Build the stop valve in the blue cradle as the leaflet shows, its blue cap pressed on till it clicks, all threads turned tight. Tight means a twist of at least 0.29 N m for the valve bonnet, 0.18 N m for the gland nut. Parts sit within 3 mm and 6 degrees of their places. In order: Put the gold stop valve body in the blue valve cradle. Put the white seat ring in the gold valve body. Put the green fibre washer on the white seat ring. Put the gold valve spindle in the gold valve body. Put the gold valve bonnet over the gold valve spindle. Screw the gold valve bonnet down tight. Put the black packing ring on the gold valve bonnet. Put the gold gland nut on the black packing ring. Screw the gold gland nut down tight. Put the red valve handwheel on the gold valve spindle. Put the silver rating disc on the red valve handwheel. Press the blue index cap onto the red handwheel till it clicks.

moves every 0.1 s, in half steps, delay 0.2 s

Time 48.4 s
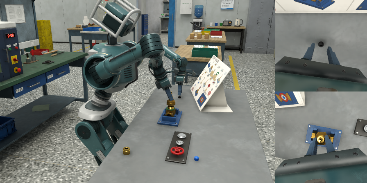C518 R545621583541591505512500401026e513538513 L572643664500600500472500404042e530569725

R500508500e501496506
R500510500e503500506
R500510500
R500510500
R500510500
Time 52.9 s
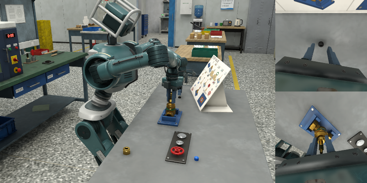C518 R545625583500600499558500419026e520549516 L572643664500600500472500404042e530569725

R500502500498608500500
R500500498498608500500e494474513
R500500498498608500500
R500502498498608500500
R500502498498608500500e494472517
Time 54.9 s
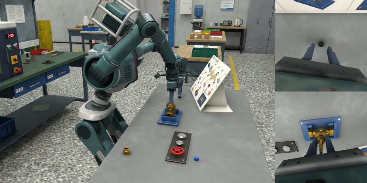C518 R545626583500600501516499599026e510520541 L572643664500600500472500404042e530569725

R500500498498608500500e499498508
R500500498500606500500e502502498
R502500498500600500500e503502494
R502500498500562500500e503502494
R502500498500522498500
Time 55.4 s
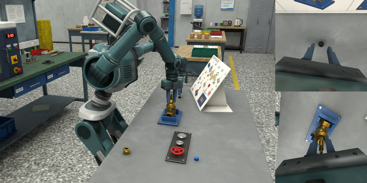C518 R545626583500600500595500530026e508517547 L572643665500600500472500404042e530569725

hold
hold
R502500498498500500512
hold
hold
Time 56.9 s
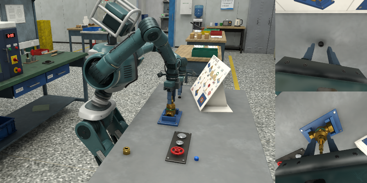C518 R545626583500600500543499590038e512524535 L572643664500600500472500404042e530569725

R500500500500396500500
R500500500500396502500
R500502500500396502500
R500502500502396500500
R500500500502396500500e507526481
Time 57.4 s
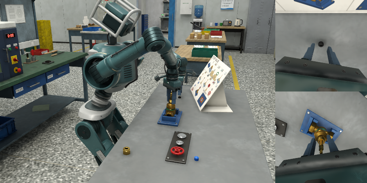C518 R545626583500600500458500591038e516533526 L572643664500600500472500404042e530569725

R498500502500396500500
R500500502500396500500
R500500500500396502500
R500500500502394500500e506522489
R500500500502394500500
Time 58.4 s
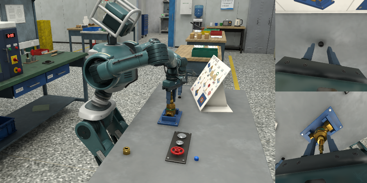C518 R545626583500600500440500420038e520547517 L572643664500600500472500404042e530569725

R500500500500402500500
R500500500500440500500
R500500500500478500500
hold
hold
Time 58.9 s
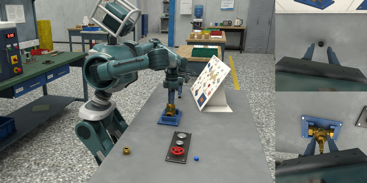C518 R545626583500600500510500401038e521552515 L572643664500600500472500404042e530569725

R500500500500500500482
hold
hold
hold
hold
hold
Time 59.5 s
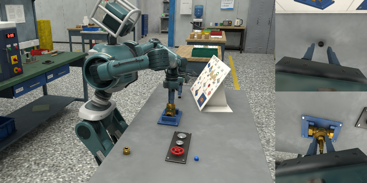C518 R545626583500600500512500401026e521552515 L572643664500600500472500404042e530569725

R500500500500544500493e497486506
R500500500500588500504
R500500500500604500500
R500500500500604500500
R500500500498604500500e496476512
R500500500498604500500
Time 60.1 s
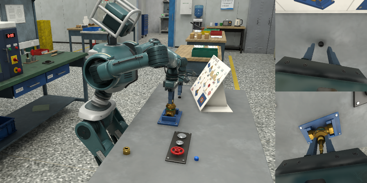C518 R545626583500600500462500407026e520549516 L572643665500600500472500404042e530569725

R500500500498606500500
R500500500500606500500e494476511
R500500500500604500500
R500500500498604500500
R500500500498604500500e494472517
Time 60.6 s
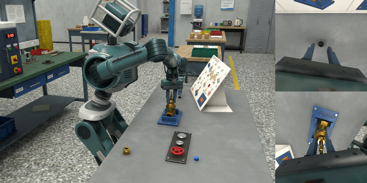C518 R545626583500600500402500480026e519543519 L572643664500600500472500404042e530569725

R500500500500604500500
R500500500500606500500
R500500498500606500500e489468523
R500500498498604500500
R500500498498604500500
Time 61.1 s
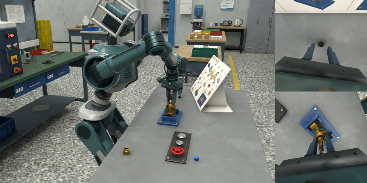C518 R545626583500600501436499577026e517537523 L572643664500600500472500404042e530569725

R500500498498604500500
R500500498498604500500
R502500498498604500500
R502500498498604500500
R502500498498606500500e484466546
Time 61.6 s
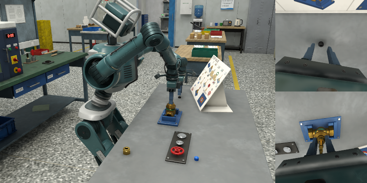C518 R545626583500600501528499596026e514528530 L572643665500600500472500404042e530569725

R500500498498604500500
R500498498498604498500
R502498498498598498500
R502498498498560500500
R502498498498522500500
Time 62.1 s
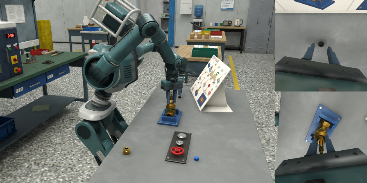C518 R545627583500600500595499531026e510520541 L572643665500600500472500404042e530569725

hold
hold
R502498498500498498512
hold
hold
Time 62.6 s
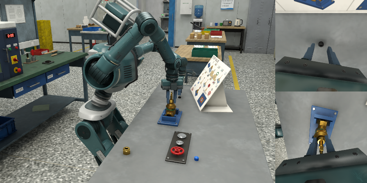C518 R545627583500600500599500513026e509519545 L572643665500600500472500404042e530569725

hold
R498500502500492500500
R498500500500456502500
R500502500500418502500
R500502500500400500500
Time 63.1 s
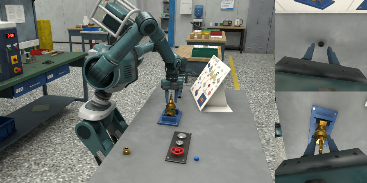C518 R545626583501600500598499520038e509518544 L572643665500600500472500404042e530569725

R500500502500396500500
R500500502500396500500
R500500500500396500500
R498500500500396500500
R498500500500396502500
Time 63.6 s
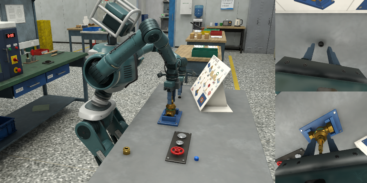C518 R545626583501600500542500591038e513525534 L572643665500600500472500404042e530569725

R500502500500396502500
R502502500502394500500
R500500500502394500500e507526477
R498500500500396500500
R500500502500396500500
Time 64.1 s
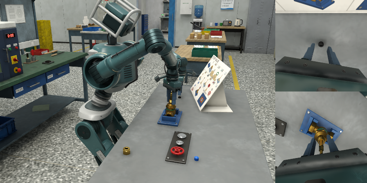C518 R545626583500600501447500585038e517534524 L572643664500600500472500404042e530569725

R500500502502396502500
R500500500502396502500e506524485
R500500500500396500500
R500500500500396500500
R500500500502396500500
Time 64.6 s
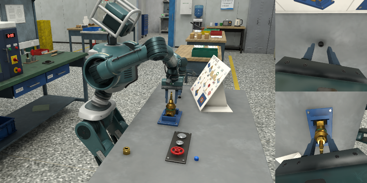C518 R545626583499600500400499504038e519542520 L572643664500600500472500404042e530569725

R500500500502396500500e504520488
R498502500500394500500
R500500502500394500500
R500500500500396500500e505518495
R500500500500396500500
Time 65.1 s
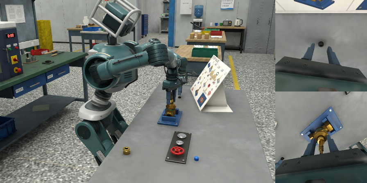C518 R545626583500600500441500419038e520548517 L572643665500600500472500404042e530569725

R500502500500402500500
R500500500502438502500
hold
R500500500500498500500
hold
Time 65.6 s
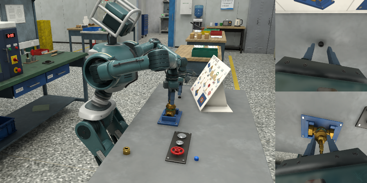C518 R545626582499600500513500401038e521553515 L572643664500600500472500404042e530569725

R500500500500500500482
hold
hold
hold
hold
R500500500500500500493
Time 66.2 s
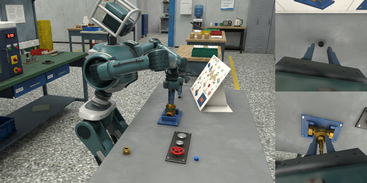C518 R545626583499600500514500401026e521553515 L572643664500600500472500404042e530569725

R500500500500500500504
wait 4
R500500500498544500500e497484506
R500500500498588500500
R500500500498604500500
R500500500498604500500
R500500500498604500500e496476512
R500500500498604500500
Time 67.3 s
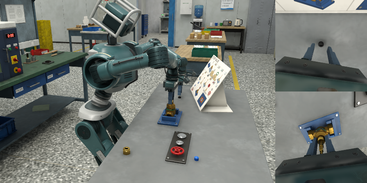C518 R545626583499600500454500411026e520550516 L572643664500600500472500404042e530569725

R500500500498606500500
R500500500498606500500
R500500498498604500500e494474513
R500500498498604500500
R500500498498606500500
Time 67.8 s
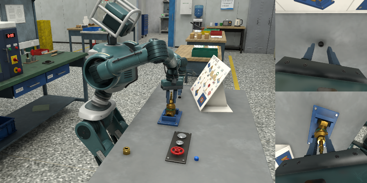C518 R545627583500600501401500489026e519544518 L572643664500600500472500404042e530569725

R500500498498606500500e494472517
R500500498498604500500
R500500498498604500500
R500500498500606500500e489468525
R500500498498606500500
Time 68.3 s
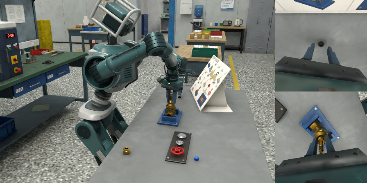C518 R545627583500600501435499576026e518537522 L572643665500600500472500404042e530569725

R500500498498604500500
R500498498498604500500
R500498498498606500500
R500498498498606500500
R500498498498604500500
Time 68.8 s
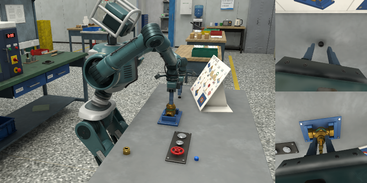C518 R545627583500600501527499596026e515529529 L572643665500600500472500404042e530569725

R500498498498604500500
R502498498498604500500
R502498498498598500500
R502498498498562498500
hold
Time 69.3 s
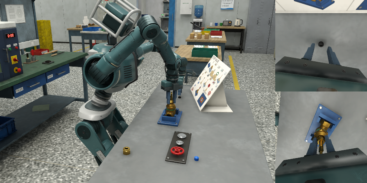C518 R545627583500600501595500531026e511522539 L572643665500600500472500404042e530569725

hold
hold
R500500500500500500500
hold
hold
hold
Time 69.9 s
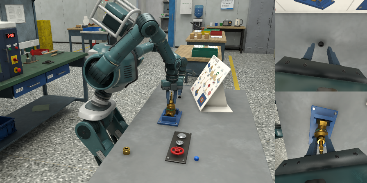C518 R545627583500600500599500513026e510520543 L572643665500600500472500404042e530569725

R500500500500498500512
hold
R500500500
hold
R500500500500482500523
R500500500500438500500
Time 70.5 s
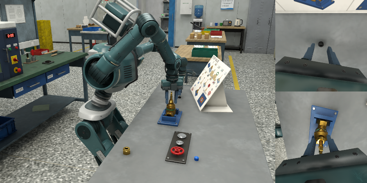C518 R545627583500600500599500513038e510520543 L572643664500600500472500404042e530569725

R500500500500400500500
R500500500500386500500
R500500500500384500500
R500500500500384500500
R500500502500386500500
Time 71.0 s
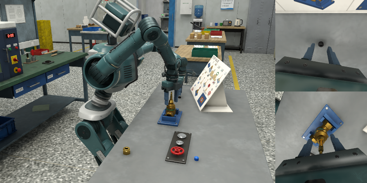C518 R545627583500600500579500561061e513524535 L572643664500600500472500404042e530569725

R500500502500386500500
R500500500500384502500
R500500500500384502500e511532475
R500502500502384500500
R500506500502384500500
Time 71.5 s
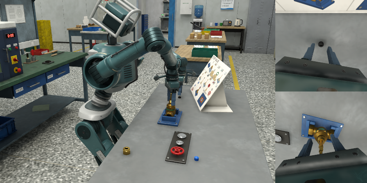C518 R545627583500600500472500596061e517534525 L572643665500600500472500404042e530569725

R498510500500384500500e510530485
R500510500500386500500e508524489
R498508502500384502500
R500508500502384502500
R500510500502384500500
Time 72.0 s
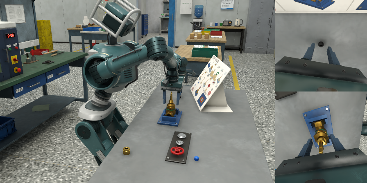C518 R545628583500600500402500520061e519542520 L572643665500600500472500404042e530569725

R500510500500384500500e507526493
R500508502500402500500e505516497
R500504500500448500500e502506500
R500502500500484500500
R500500500
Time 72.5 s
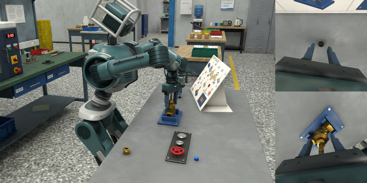C518 R545631583500600500433500426061e521550517 L572643665500600500472500404042e530569725

R500500500500500500475
hold
hold
hold
hold
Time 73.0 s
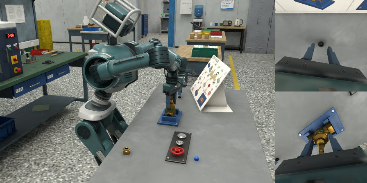C518 R545631583500600500438500421052e521550517 L572643664500600500472500404042e530569725

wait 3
R500500500500544500500
R500500500500588500500
R500500500500602500500
R500500500500602500500e495476509
R500500500500604500500
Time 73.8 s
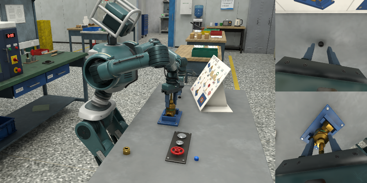C518 R545631583500600500417500445048e521549518 L572643664500600500472500404042e530569725

R500500500498604500500
R500500500498604500500
R500500500498604500500e496474518
R500500500498604500500
R500500500498604500500
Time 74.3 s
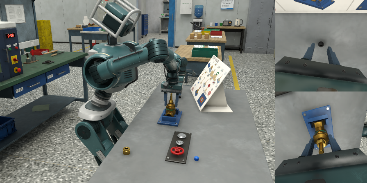C518 R545631583500600501407499537048e520544520 L572643664500600500472500404042e530569725

R500500500498602500500
R500500500498602500500e490468525
R500500498498604500500
R500500498498604500500
R500498498498604500500
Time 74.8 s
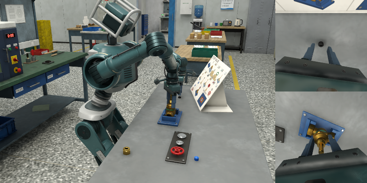C518 R545631583500600501478499597048e518537525 L572643664500600500472500404042e530569725

R502498498498604500500
R502498498496602499500
R502498498496602499500
R500498498498604500500
R500498498498596500500
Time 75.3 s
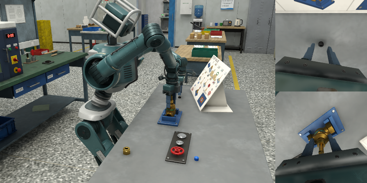C518 R545631583500600501561499580048e515529533 L572643665500600500472500404042e530570725

R502498498498560500500
R502498498498522500500
hold
hold
R500498498498500500513
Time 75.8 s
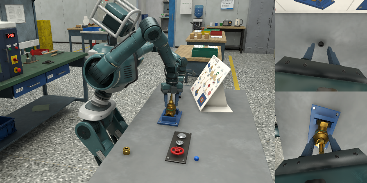C518 R545631583500600500599500516048e513524540 L572643665500600500472500404042e530570725

hold
R500500500500498500500
hold
R500500500500478500500
R500500500500442500500
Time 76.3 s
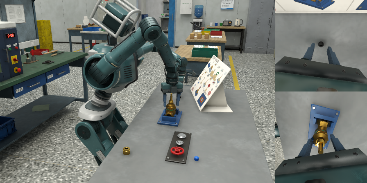C518 R545631583500600500599500516061e513524540 L572643664500600500472500404042e530570725

R498500500500416500500
R500500500500408500500
R500500502500408500500
R500500502500408500500
R498502500500406500500
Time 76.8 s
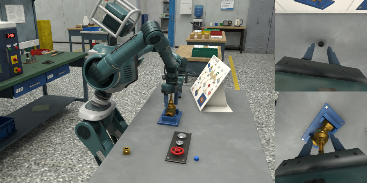C518 R545631583501600500576499565061e515528534 L572643664500600500472500404042e530570725

R500502500500406502500e509524477
R500500500500408502500
R500500502500408500500
R500500500502408500500
R500500500502408500500
